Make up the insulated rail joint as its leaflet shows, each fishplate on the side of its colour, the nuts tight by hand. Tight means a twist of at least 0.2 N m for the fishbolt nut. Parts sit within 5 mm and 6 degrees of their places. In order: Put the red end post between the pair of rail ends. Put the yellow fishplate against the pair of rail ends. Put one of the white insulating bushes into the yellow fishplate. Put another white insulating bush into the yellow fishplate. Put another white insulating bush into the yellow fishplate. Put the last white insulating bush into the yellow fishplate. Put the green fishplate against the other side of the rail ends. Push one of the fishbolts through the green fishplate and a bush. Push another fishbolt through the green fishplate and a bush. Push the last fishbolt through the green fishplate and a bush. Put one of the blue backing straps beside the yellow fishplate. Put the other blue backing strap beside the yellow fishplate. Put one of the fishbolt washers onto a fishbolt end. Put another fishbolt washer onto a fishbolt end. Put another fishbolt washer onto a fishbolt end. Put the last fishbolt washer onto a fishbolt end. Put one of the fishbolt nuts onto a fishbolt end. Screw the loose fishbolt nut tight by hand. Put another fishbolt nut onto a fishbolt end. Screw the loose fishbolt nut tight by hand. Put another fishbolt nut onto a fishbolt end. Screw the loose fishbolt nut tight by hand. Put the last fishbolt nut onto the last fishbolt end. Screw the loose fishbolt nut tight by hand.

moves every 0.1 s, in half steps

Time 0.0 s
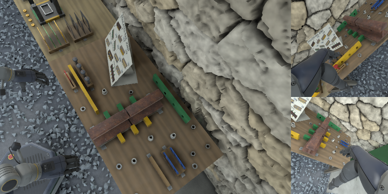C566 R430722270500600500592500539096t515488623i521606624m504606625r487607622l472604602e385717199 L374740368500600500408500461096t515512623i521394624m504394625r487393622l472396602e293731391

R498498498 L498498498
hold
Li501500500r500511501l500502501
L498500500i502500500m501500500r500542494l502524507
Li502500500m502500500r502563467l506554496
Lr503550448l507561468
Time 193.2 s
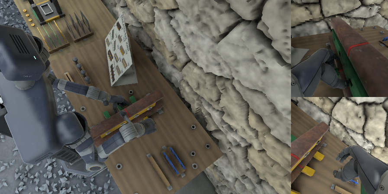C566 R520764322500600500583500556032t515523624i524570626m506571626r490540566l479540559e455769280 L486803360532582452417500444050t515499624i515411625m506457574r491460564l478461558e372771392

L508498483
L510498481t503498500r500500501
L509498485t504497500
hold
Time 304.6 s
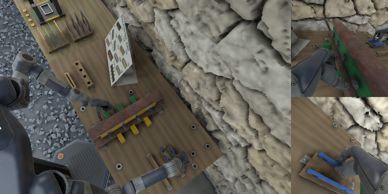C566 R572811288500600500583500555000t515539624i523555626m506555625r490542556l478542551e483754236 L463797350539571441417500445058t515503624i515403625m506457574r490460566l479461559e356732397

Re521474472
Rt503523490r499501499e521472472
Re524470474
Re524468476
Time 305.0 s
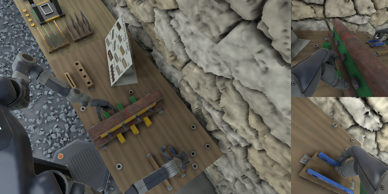C566 R573811288500600500583500555000t515539624i523555626m506555625r490542556l478542551e487748230 L463797350539571441417500445058t515503624i515403625m506457574r490460566l479461559e356732397

Re524464480
Re524462482
Re525460485
Re525458487
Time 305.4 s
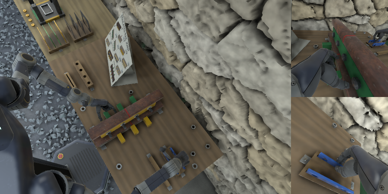C566 R573811288500600500583500555000t515539624i523555626m506555625r489542555l478542551e492740225 L463797350539571441417500445058t515503624i515403625m506457574r490460566l479461559e356732397

Re525456491
Re524456496
Re524456502
Re522456504
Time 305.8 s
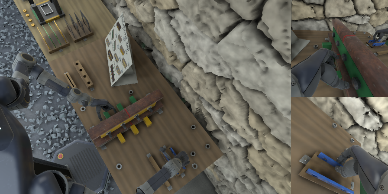C566 R573811288500600500583500555000t515539624i523555626m506555625r489542555l478542551e498730223 L463797350539571441417500445058t515503624i515403625m506457574r490460566l479461559e356732397

R496496498e523456508
Re521458510
hold
hold
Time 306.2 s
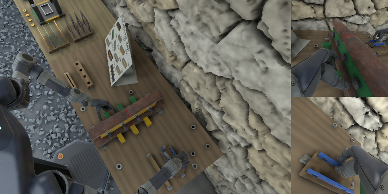C566 R572811288500600500583500555000t515539624i523555626m506555625r489542555l478542551e501722224 L463797350539571441417500445058t515503624i515403625m506457574r490460566l479461559e356732397

hold
R498484498
R498470498e508476495
R496454498
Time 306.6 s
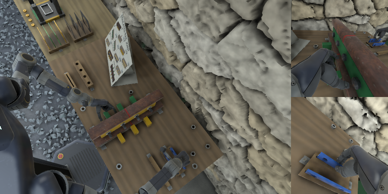C566 R573807288500600500583500556000t515539624i523555626m506555625r489542555l478542551e502720224 L463797350539571441417500445058t515503624i515403625m506457574r490460566l479461559e356732397

R490446501500504500500
R471452509500514502500e500476482
R449468517500524504500e492496479
R438474522500530504500e488514481
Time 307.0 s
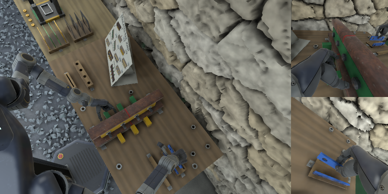C566 R565799290498600500589502545000t515539624i523555626m506555625r489542555l478542551e502715219 L463797350539571441417500445058t515503624i515403625m506457574r490460566l479461559e356732397

R424472526500538504500
R412468529501546506500
R407468531501548506500
R405468532501548506500
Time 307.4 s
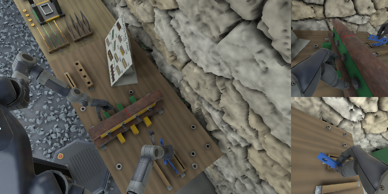C566 R546792297495600503599505512000t515539624i523555626m506555625r489542555l478542551e500719218 L463797350539571441417500445058t515503624i515403625m506457574r490460566l479461559e356732397

R403472532501548506500e510516541
R403474532501548506500e513514553
R403474532501550508500e512518563
R401474532501550508500e513514571
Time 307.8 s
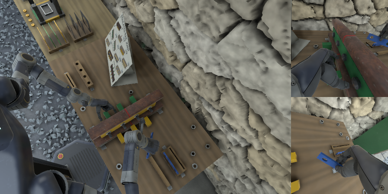C566 R526786304493599507596509475000t515539624i523555626m506555625r489542555l478542550e502722227 L463797350539571441417500445058t515503624i515403625m506457574r490460566l479461559e356732397

R401476532499548508500e510516577
R401476532499548508500e506516580
R400476530501548508500e506500586
R400476530501548508500e509478590
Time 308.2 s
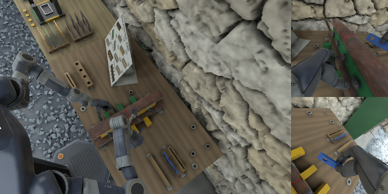C566 R505781311492599511581513442000t515539624i523555626m506555625r489542555l478542550e504725244 L463797350539571441417500445058t515503624i515403625m506457574r490460566l479461559e356732397

R400474530499548508500e505468592
R404474530499546508500e501464588
R420480524501538508500e497472569
R441486516501528506500e495480549
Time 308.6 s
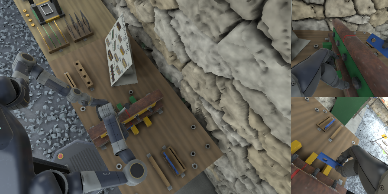C566 R486776318491599515559517421000t515539624i523555626m506555625r489542555l478542550e505718262 L463797350539571441417500445058t515503624i515403625m506457574r490460566l479461559e356732397

R469492507498516504500e497490526
Re499498508
hold
hold
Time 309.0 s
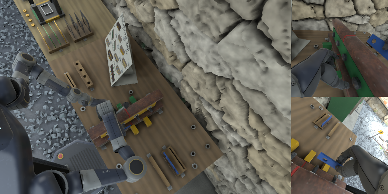C566 R484776318491599514555517418000t515539624i523555626m506555625r489542555l478542550e504717265 L463797350539571441417500445058t515503624i515403625m506457574r490460566l479461559e356732397

hold
hold
R498500498
hold
R498498498
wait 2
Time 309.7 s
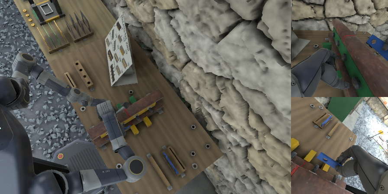C566 R484776318491599514555517418000t515539624i523555626m506555625r489542555l478542550e504717265 L463797350539571441417500445058t515503624i515403625m506457574r490460566l479461559e356732397

R498512498e502488504 L503500492
R498528498e503482508 L508502483
R500542500500500498500e497496512 L510502479
R500554500498500496500t502522490i498486494m499488493r500501500e491516513 L510502483
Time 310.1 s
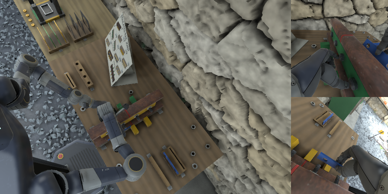C566 R484784319492599514555516418000t515539624i523555626m506555625r489542555l478542550e504715267 L465797347539571441417500445058t515503624i515403625m506457574r490460566l479461559e358734397

R498560498498498496500e487528513 L507502489
R498556500498498496500e487526515 L501500494
R495540507498500496500e488518519 L499498494
R489522513
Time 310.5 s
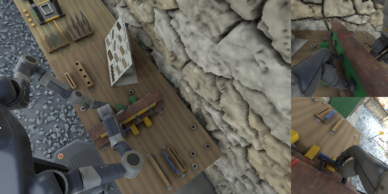C566 R483795320494599511556513418000t514539624i524554626m506555625r490543556l478542551e501721270 L466798347539571441417500444059t514503624i514403625m506457574r490460566l479461559e359735396

R489508511 Lt501500500
R491500509 Li502501500
R494498505506500503500
R496498502513500507500
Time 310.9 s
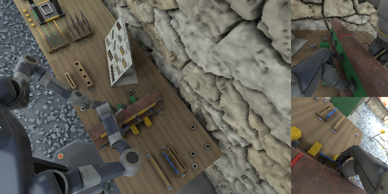C566 R481796323493599514555516418000t514539624i524554626m506555625r490543556l478542551e500722272 L466798347539571441417500444059t514503624i514403625m506457574r490460566l479461559e359735396

R496498500515500511500 Li502501501
R496498500517500512500 Lt502500500
R498498500517500512500e506516457
R498500498517500510500
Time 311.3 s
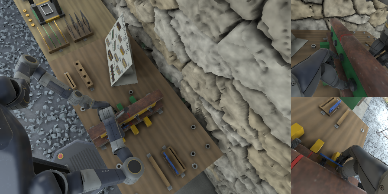C566 R481796324484595526553531421000t514539624i524554626m506554625r490543556l478542551e502724264 L466798347539571441417500444059t515503624i515403625m506457574r490460566l479461559e359735396

R498500498515500509500
R500500498511500507500
Li502501500
R498498500502500502500
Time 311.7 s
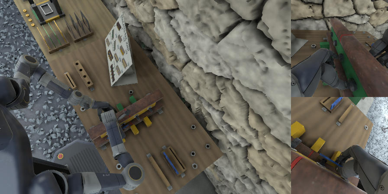C566 R481796324481593532552537423000t514538624i524554626m506554624r490543556l478542551e502726258 L466798347539571441417500444059t515504624i515403625m506457574r490460566l479461559e359735396

hold
Rt503524490i497488495m500489495 Lt502499501
Li502501501
hold
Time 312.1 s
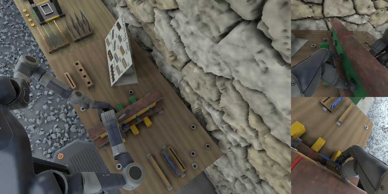C566 R480796324480593532552538423001t515538624i524554626m507554625r490543556l478542551e502726258 L466798347539571441417500444059t515503625i515403625m506457574r490460566l479461559e359735396

R500500498t502519493i498490496m499491496 Lt502499500
Rt501507498i499496499m499496499
Rt500499500i500501500m500501500
Rt500498500i500502500m500502500
Rt500498500i500503500m500503500
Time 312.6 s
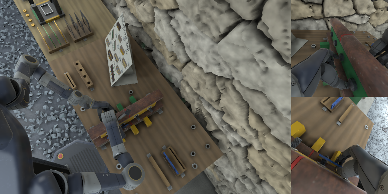C566 R481796324480592532552538423005t515535625i524556626m507556625r490543556l478542551e502726258 L466798347539571441417500444058t515503625i515403626m506457574r490460566l479461559e359735396

Rt500497500i500504500m500504500 Li502502500
Rt500496500i500507500m499506500r500499502l500499501
Ri499505500r500498506l501498505
Rt500499500m500502500r500498504l500498504 Li502501500
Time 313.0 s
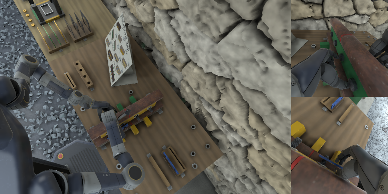C566 R481796324480592532552538423015t514532625i524562626m506562625r490541559l478540554e502726258 L466798347539571441417500444058t515503625i515403625m506457574r490460566l479461559e359735396

Rr500497504l501499506
Rr500499505 Lt501499500
R500492496l501499504
R500482496r500501503l500500502
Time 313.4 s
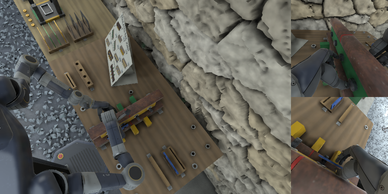C566 R480795324480592532552538423015t515532625i523562626m507562625r490540564l479539558e502726258 L466798347539571441417500444058t515503624i515403625m506457574r490460566l479461559e359735396

R503474492504500504500l500500501
R508474483509500507500r500500501 Lt501499500
R517486472515500513500e509496431 Li501501501
R523502464522498516500e503504407
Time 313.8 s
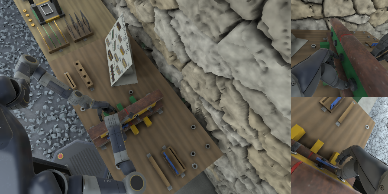C566 R483791321474588540549548427014t515532625i523562626m507562625r490540566l478539559e504725250 L466798347539571441417500444058t515503624i515403625m506457574r490460566l479461559e359735396

R519520466519498514500
R510536479513500511500
R500540496507500505500
R491534511502500502500 Li502502501
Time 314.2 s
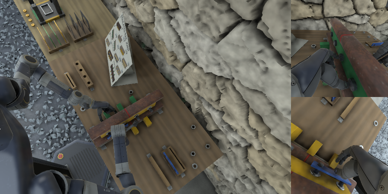C566 R485797318468582548546557432014t515532625i523562626m507562625r490540566l478539559e501729237 L466798347539571441417500444058t515503624i515403626m506457574r490460566l479461559e359735396

R486520518
R486506519
R488498517e502498524 Lt501500500
R485498516t501499500e502498522 Li501501500
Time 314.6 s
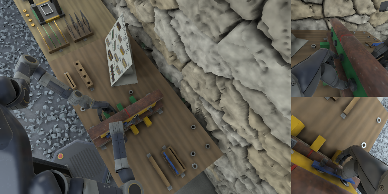C566 R482799322468582548546557432013t515533624i523562626m507562625r490540566l478539559e501731242 L466798347539571441417500444058t515503624i515404626m506457574r490460566l479461559e359735396

R489500511t501498500e502500518
R493500509
R496498504t500496500 Li502501500
R496498502t500494501
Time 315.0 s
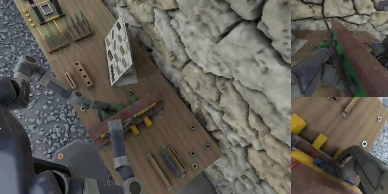C566 R481800324468582547546557432011t515536623i523562626m507562625r490540566l478539559e501731245 L466798347539571441417500444058t515503624i515404626m506457574r490460566l479461559e359735396

hold
Rt500492502
Rt500491502
Li502501500e495510490
Rt500490502 Lt502500501e484522479
Rt500489503 Le482526476
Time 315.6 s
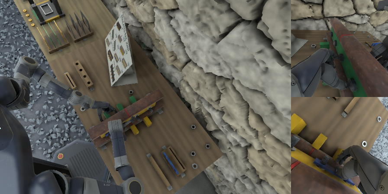C566 R481800324468582547545557432011t515536623i523562626m507562625r490540566l478539559e501731245 L466798347539571441417500444058t515503624i515404625m506457574r490460566l479461559e357737394

Rt500488503 Le482526476
Rt500488503 Li502500501e483528474
Rt500488502 Le483528472
Rt500487502 Le485528467
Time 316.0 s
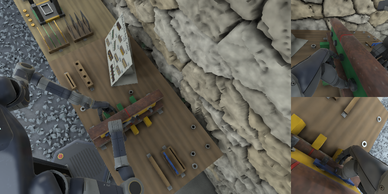C566 R481800324468582547545557432012t515534624i523562626m507562625r490540566l478539559e501731245 L466798347539571441417500444058t515503625i515403626m506457574r490460566l479461559e352743388

Lt502500499e485530465
Le486532463
Rt500486502 Le486532459
Li501501500e487532453
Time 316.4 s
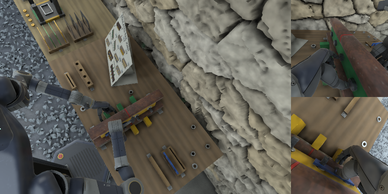C566 R481800324468582547545557432013t515534624i523562626m507562625r490540566l478539559e501731244 L466798347539571441417500444059t515503624i515403626m506457574r490460566l479461559e348749380

Rt500485502 Le490530457
Rt500485503
hold
Rt500485503
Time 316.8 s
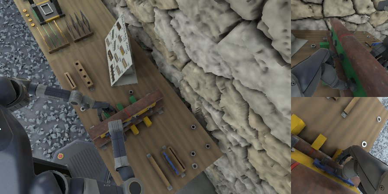C566 R481800323468582547545557431013t515533624i523562626m507562625r490540566l478539559e501731244 L466798347539571441417500444059t515503624i515403625m506457574r490460566l479461559e346753374

Lt502500501
hold
R500490496t500482501i500502499m499503500 L495494507
R508478481t500481501 L488488523
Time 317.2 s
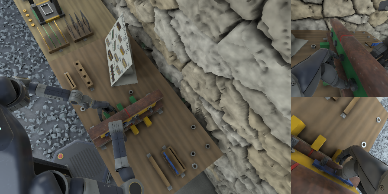C566 R482798322468582548545557432021t515527625i523563625m506563625r490540566l478539559e501731244 L465797348539571441417500445058t516503625i516404626m506457574r490460566l479461559e346752375

R531474467502490496500t500483501i500502500 L508490543t500499500
R558480456499474488500t500491500e512462455 L547496552t499500500i499500500
R578492454496462482500t500506499e514454456 L574500555
R584502457496456480500t500513499e510458461 L582502554
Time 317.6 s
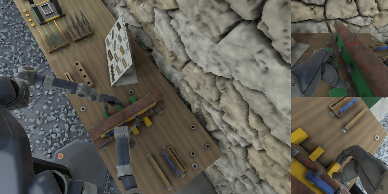C566 R495795313467586539564551443031t515519625i523564626m506565625r490540566l478539559e503724234 L476796360539571441416500445058t516503625i515404626m506457574r490460566l479461559e356746387

R584506459496454480500t500513499e506462463 L582500552t499500500
R582506460496454480500e503464466 L580500552
R580506460496452478500e501466466 L580500552
R580508460496452478500e499470468 L580498556e588476513
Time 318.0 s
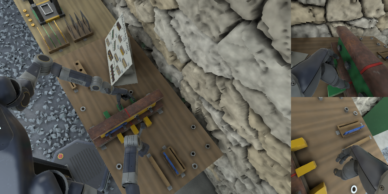C566 R514797304469592525587538470020t515529625i523564626m506565625r490540566l478539559e504716226 L495797371538571441416500445058t515503625i515404626m506457574r490460566l479461559e378735398

R580508460496454478500e497474468 L569498549
R581506462496452478500e495478470 L552500535
R579506462496452478500e495476474 L528500519
R578508460498454478500e493480475 L509500507
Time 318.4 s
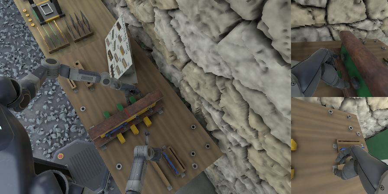C566 R532800295477597512597522503020t515529625i523564626m506565625r490540566l478539559e503710219 L505797378539571441416500445058t515503625i515404626m506457574r490460566l479461559e388738395

R578506460498454478500e494484479
R578506460496452478500e496482484
R579508462496452478500e499482492
R579508462496452478500e500486496
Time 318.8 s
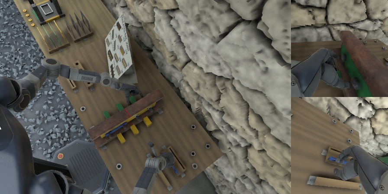C566 R551802286491600503592508537020t515529625i523564626m506565625r490540566l478539559e502706215 L505797378539571441417500445058t515503625i515404626m506457574r490460566l479461559e388739395

R569506465498460480500e500496498
R552504473499470486500e495510494
R529502485499480490500
R510500495
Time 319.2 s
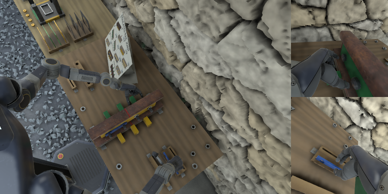C566 R561803281500600501583500555020t515529625i523564626m506565625r490540566l478539559e501706214 L505797378539571441417500445058t515503625i515404626m506457574r490460566l479461559e388739395

hold
R496498500
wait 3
R496496500 L496496498
hold
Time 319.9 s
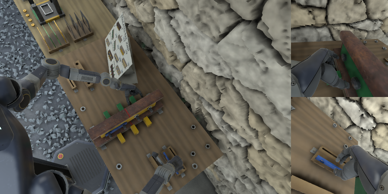C566 R561803281500600501583500555020t515529625i523564626m506565625r490540566l478539559e501706214 L505797378539571441417500445058t515503625i515404626m506457574r490460566l479461559e388738395

hold
R498502500
R498518502 L498498500
R498532504e499536510
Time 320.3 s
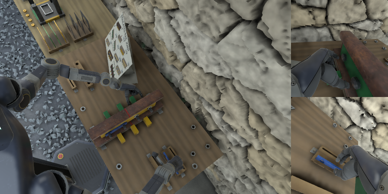C566 R561805281500600500583500555020t515529625i523564626m506565625r490540566l478539559e501708215 L505796378539571441417500445058t515503625i515404626m506457574r490460566l479461559e388738395

R498534502e495542507
R498528500e497536508
R498514498e499522506
hold
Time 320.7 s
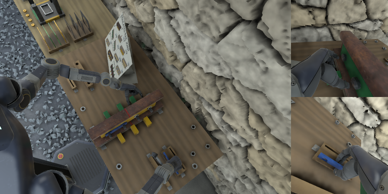C566 R561811281500600500583500555020t515529625i523564626m506565625r490540566l478539559e500715215 L505797378539571441417500445058t515503625i515404626m506457574r490460566l479461559e388738395

R498498498
hold
Rt500504500i500495500m500496500
Rt500505500
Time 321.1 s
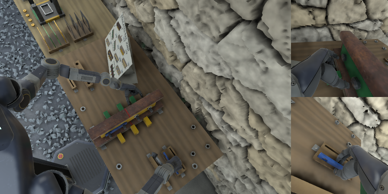C566 R562811281500600500583500555016t515531625i523562626m506563625r490540566l478539559e500715215 L505797378539571441417500445058t515503625i515404626m506457574r490460566l479461559e388738395

Rt500505500i500494500m500495500
Rt500505500i500494500m500495500
Rt500505500i500494500m500495500
Rt500505500i500494500m500495500
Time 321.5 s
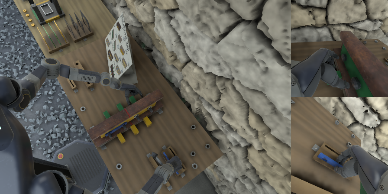C566 R562811281500600500583500555005t515536625i524556626m506557625r490540566l478539559e500715215 L505797378539571441417500445058t515503625i515404626m506457574r490460566l479461559e388738395

Rt500506499i500499499m500495500
Rt500501499m500495500
Rt500511497i499493498m500497498r500500499
Rt502520492i498488496m500493495r500500497l501500497
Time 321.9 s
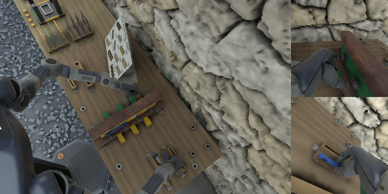C566 R562811281500600500583500555001t515538625i524554626m506555626r490540565l478539559e500715215 L505797378539571441417500445058t515503625i515404626m506457574r490460566l479461559e388738395

Rt503528488i497485495m499489493
Rr500500497
Rt503525489r500500497l501500498
Ri495486494l501500498
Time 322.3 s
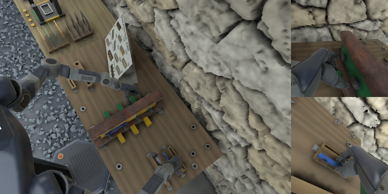C566 R562811281500600501583500555000t516539625i525554626m505554625r490540561l479539556e500715215 L505797378539571441417500445058t515503625i515404626m506457574r490460566l479461559e388738395

Rr500500497l500500498
R498496500l500500498
R498486500r500501497l500500498
R498470500
R496452500r500501498l500501498
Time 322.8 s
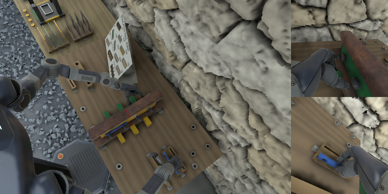C566 R562808281500600500583500555000t515539624i523554626m505554625r490540558l479539553e500713214 L505797378539571441417500445058t515503625i515404626m506457574r490460566l479461559e388738395

R491442507500504500500
R479450532500520504500e500500500
R466462558501538506500r500501499l500501499e504526520
R459468572501548506500e512530541
